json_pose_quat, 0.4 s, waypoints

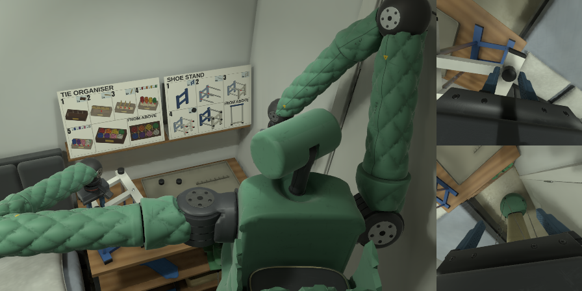R 444 -15 581, 0 0 -100, 0 -100 0, 110. L 441 634 302, 0 0 -100, -65 76 0, 40. Base. Camera -689 285 1579, 77 -7 -64, -3 -100 7
{"right": {"position": [0.444, -0.015, 0.581], "rotation": [0.001, 1.000, 0.000, -0.001], "gripper": 0.110}, "left": {"position": [0.441, 0.634, 0.302], "rotation": [0.000, 0.344, -0.939, 0.001], "gripper": 0.040}, "base": [0.000, 0.000, 0.000]}

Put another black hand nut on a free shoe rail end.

{"left": {"position": [0.441, 0.632, 0.318]}}
